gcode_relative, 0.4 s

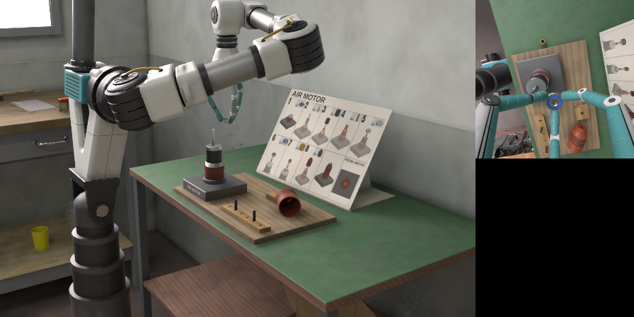R 410 -17 1050, 1 1 -100, 74 -67 0, 23, tips 0 -18 198, 15 9 198, -16 9 198. Camera -433 -1378 1424, 52 80 -30, 84 -54 0

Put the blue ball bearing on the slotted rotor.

G91 G1 X-25.7 Y5.1 Z-11.9 A0.0 B0.0 C0.0 S8.6
